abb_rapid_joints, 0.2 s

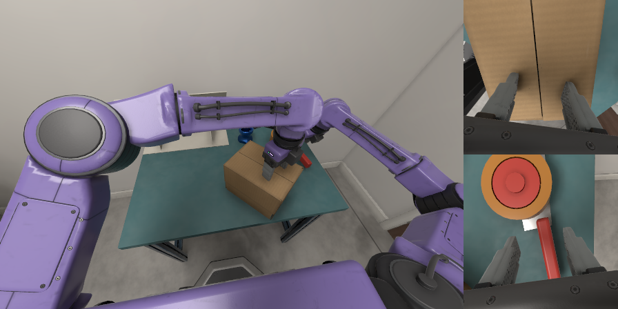R joints 64 71 122 102 -74 -95 -133, 560 -374 90, 34 5 -94, 16 -99 0, 60. L joints 125 -14 77 74 -21 -97 -40, 371 -178 185, 0 0 -100, 49 -87 0, 60. Torso joints 640. Base. Head -8 50. Camera 125 -11 572, 64 -9 -77, -14 -99 0
T_ROB_R: MoveAbsJ [64.1,71.0,121.8,101.5,-74.5,-95.3,-132.7], vmax, fine, tool0;
T_ROB_R: g_MoveTo 60.0;
T_ROB_L: MoveAbsJ [125.2,-14.1,76.9,74.4,-21.4,-96.9,-40.1], vmax, fine, tool0;
T_ROB_L: g_MoveTo 60.0;
Set_torso [640.5];
Set_base [0.0,0.0,0.0];
Set_head [-8.1,50.0];

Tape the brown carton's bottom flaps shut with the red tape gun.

T_ROB_R: MoveAbsJ [61.8,70.0,120.7,98.8,-77.3,-90.4,-137.9], vmax, fine, tool0;
T_ROB_L: MoveAbsJ [124.7,-14.3,76.5,74.5,-21.7,-96.9,-40.7], vmax, fine, tool0;
T_ROB_L: g_MoveTo 60.3;
Set_base [-0.1,0.0,0.0];
